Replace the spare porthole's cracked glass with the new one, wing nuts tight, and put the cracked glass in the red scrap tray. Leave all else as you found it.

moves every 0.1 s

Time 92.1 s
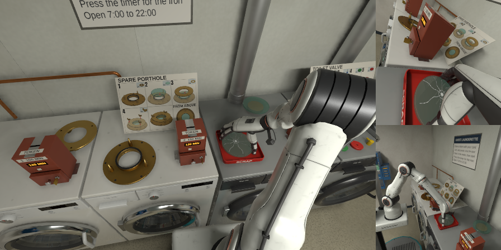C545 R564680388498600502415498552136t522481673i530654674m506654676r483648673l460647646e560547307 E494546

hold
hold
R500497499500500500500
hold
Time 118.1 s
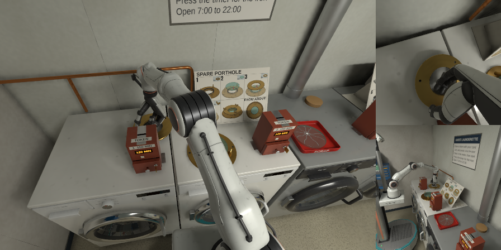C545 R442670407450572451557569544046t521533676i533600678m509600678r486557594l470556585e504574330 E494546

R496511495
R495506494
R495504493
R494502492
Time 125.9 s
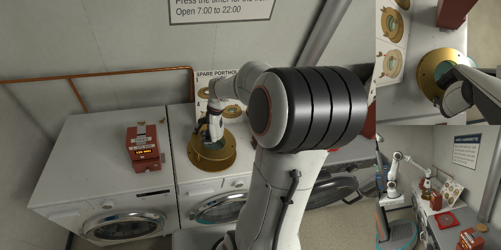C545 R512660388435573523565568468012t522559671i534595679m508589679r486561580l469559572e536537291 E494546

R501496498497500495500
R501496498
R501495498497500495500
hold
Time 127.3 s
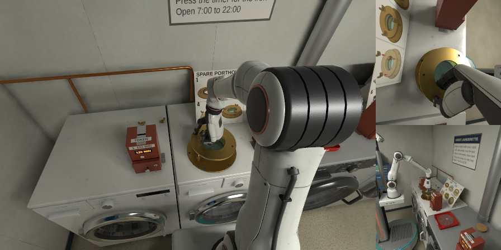C545 R512661388436574522566567466012t522559672i534595679m508589679r486561580l469559572e535537292 E494546

R500502498
R501504498
R502504498
R502501498498500496500
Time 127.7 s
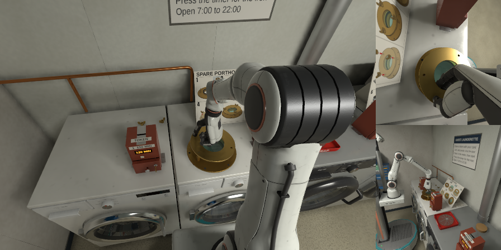C545 R511664388436574522566567466012t522559672i534595679m508589679r486561580l469559572e535538294 E494546

R503498498499500497500
R504496498500500499500
R504495498500500500500
R504496498501501500500
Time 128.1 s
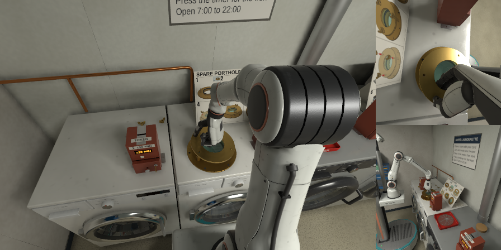C545 R512664388432570524562571468012t522559672i534595679m508589679r486561580l469559572e536537293 E494546

R504496498501501500500
R504496497500500500500
R503495498499500498500
R502496498
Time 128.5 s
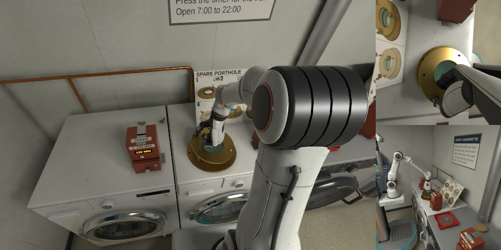C545 R512664388429566526558575469012t522559672i534595679m508589679r486561580l469559572e537537292 E494546

hold
hold
R500500499500500501500t501508497i499488497m500491496
R499501499t500499500i500499500m500499500
R499499499499500496500i500502500m500501500
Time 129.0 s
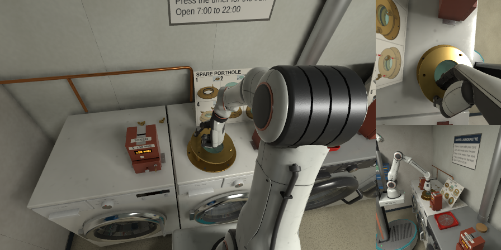C545 R512665389428564527556577469012t522560671i534596679m508590680r486561580l469559572e537537293 E494546

R497497499498499493500t500497501i500502500m500502500
R496498499496499489500t500497500i499501499m500502499
R495499499494500486500t500496500m500501499
R494498500494500485500t500486502i499503499m500507498r500497504l501498504
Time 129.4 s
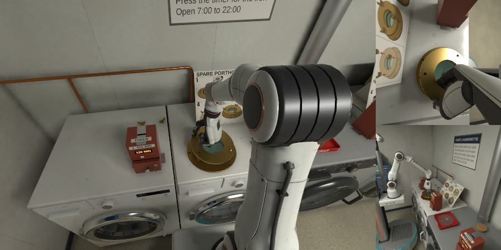C545 R511665389439576522568565466022t522555672i534600679m508596680r486561580l469559573e535538294 E494546

R495498499494500484500t500481505r500496505l500498504
R495499499494500484500t500479505i500500499m500503497r500498508l501497505
R496499499494499484500t500485503i500498499m500499498r500499505l501499507
R496500500494499483500t500497501i500497500m500497499l501499505
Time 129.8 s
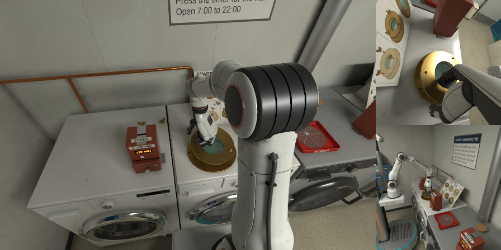C545 R510666389457589515581545463049t522532677i534603678m509601678r486557588l470556581e529540299 E494546

R497499500494500484500t500503500i500496500r500500503l501500505
R497499500494500484500m500496499r500500503
R498500500495500485500i499495500m500495499r500500503
R498499499497500490500i499494500m500494499r500500503l500500501
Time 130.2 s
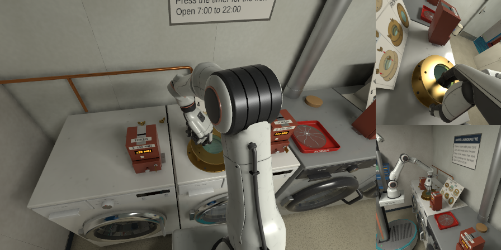C545 R510668389477597509589524460044t522536677i534602678m509600678r486557592l470556584e523545307 E494546

Ri499493499
R500497499
Ri499492498m500494498
Rt500502500i500495499m500497499
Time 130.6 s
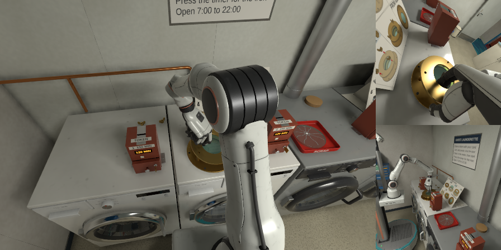C545 R510668389479597508589523460043t522536677i534601678m509599678r486557593l470556585e522546308 E494546

Ri500496499
Rt500510498i499493499m500494498r500500498l501500498
Rt501519495i499488498m499489497r500500496l501501496
Rt502524493i498484497m499485495r500500496
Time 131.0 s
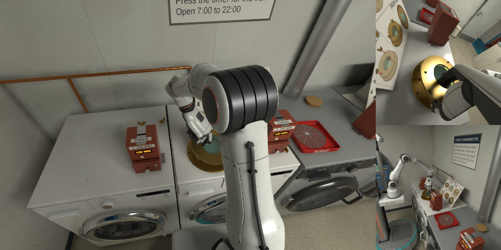C545 R510668389478597508589523460033t522546675i534601678m509598678r486557590l470556582e522546308 E494546

Rr500500496l501501496
R500497499499500499500r500500496l501501497
R500497499498500496500t502516495i499485497m500490497r500501496l501501497
R500498499497500492500m500493498r500501496l500501497
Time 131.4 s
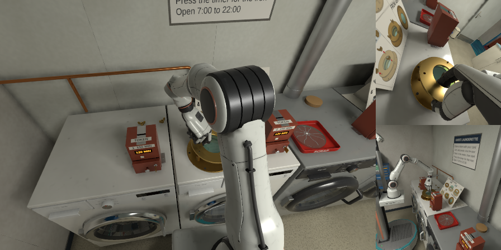C545 R510668389482598507590519460027t522548674i533599678m509593676r486558585l470558577e521546308 E494546

R501499499496500489500r500501496l500500497
R502500498495500487500r499501496l500501497
R502501498495500486500
R502502498495500486500t501516495i498486497m499493498r499502498l500501498
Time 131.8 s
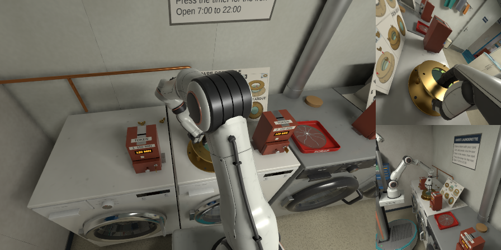C545 R512670388500600500591500459020t522551673i533595677m509589676r486559581l469559574e516552314 E494546

R502502499495500487500t501513496i499487497r500502498l500501498
R500502499495500487500t501510498i499490498m500497500
R499503499495500487500t501506499i500493498m500499500r500502499
R499503499496500488500t500502500i500494499m500501500
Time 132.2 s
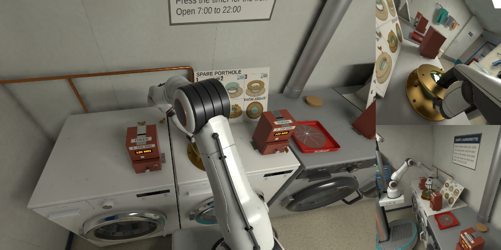C545 R512671388519598493589480460014t522554673i533592677m509587675r486561580l469560572e509560321 E494546

R499503500496500490500t500497501i500496499m500503501
R499503500497500491500t500494502i500498500m500505503
R498504500497500491500t500493502i500499500m500504502
R498505499497499491500t499489503i500499501m500506504r500494510l502495509
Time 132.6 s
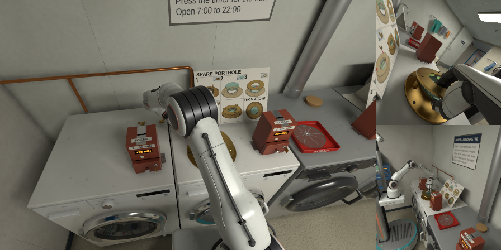C545 R512672388532594488586466461022t522548675i534595678m509588675r486561580l469559573e504568326 E494546

R499504499498499494500i500498500m500507504r500496513l502496511
Rt500494501l501498509
Ri499495499m500505503r500501505l500501504
Ri499494499m500500501l500500502
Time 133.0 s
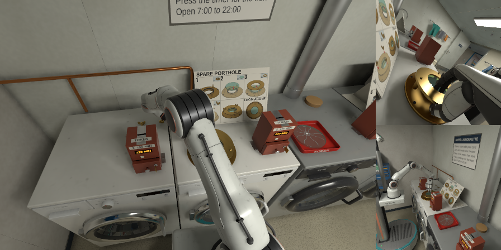C545 R512673388536592487584462462041t521535677i534596679m509598679r486557593l470556584e502571328 E494546

R501499499m500497501
Rt501507499i500493498m500495500
Rt501508499i500493498m500494500
Rt501510499i499493498m500494499
Rt501511498i499492498m500493498
Rt501507498i499498498m499498498
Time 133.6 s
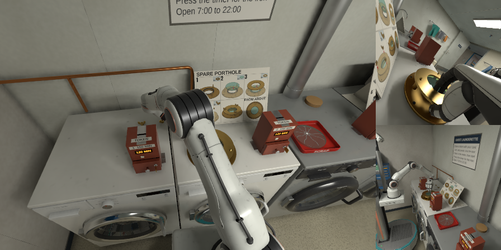C545 R513672388536592486584461462041t521534678i534595678m510597679r486557593l470555585e502571328 E494546

Rt501501498i499504498m499505498
Rt501495498i499510498m499510498
Rt500495498i500512499m500511499
Rt500496499i500508501m500506500
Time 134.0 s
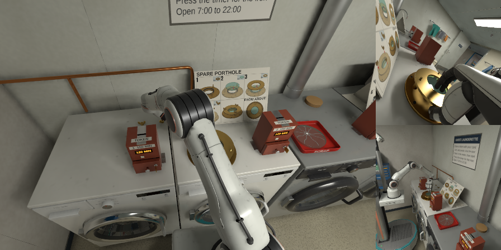C545 R513672388536592487584462462058t521528675i533606676m509608677r486557593l470555585e502571327 E494546

Rt500497500m500501501
R500499500t500498501
R497497501
R495493502
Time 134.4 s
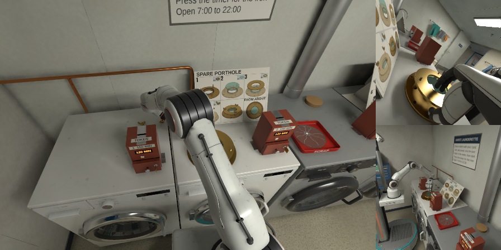C545 R511672389535593487584462462061t521526676i533607678m509608678r486557593l470555585e502571327 E494546

R496487501
R498481500
R500476499
R501475499
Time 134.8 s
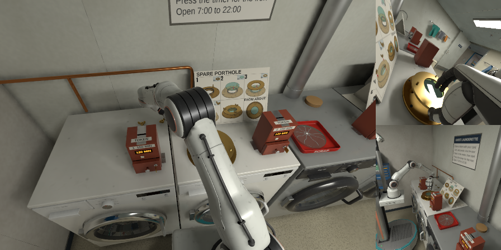C545 R510663389535593488585463462061t521526676i533607678m509608678r486557593l470555585e502569326 E494546

R501485499
hold
hold
hold
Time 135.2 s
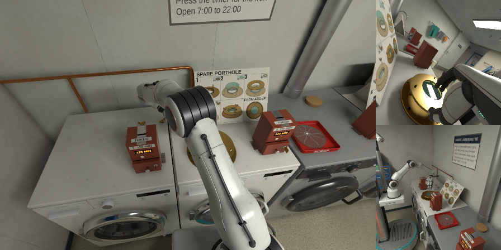C545 R510661389535593487584462462061t521526676i533607678m509608678r486557593l470555585e503567325 E494546

hold
R502499500
hold
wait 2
R494488502500494501500t500503501i501498501m500496500
